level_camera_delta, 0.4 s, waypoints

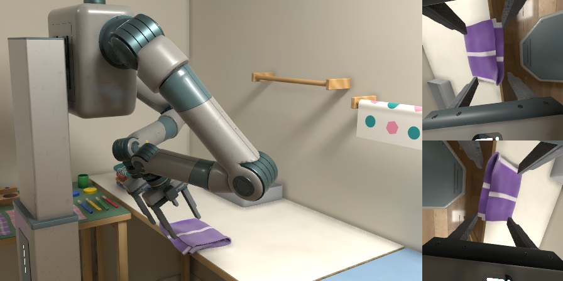R -77 547 1373, 40 88 27, 73 -48 48, 86. L -154 547 1488, 40 88 26, -73 48 -48, 86. Base. Camera 631, 0 20 98, 100 -1 0

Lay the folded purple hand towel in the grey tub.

R497553499509500487505 L497553498508500487505 B500500500
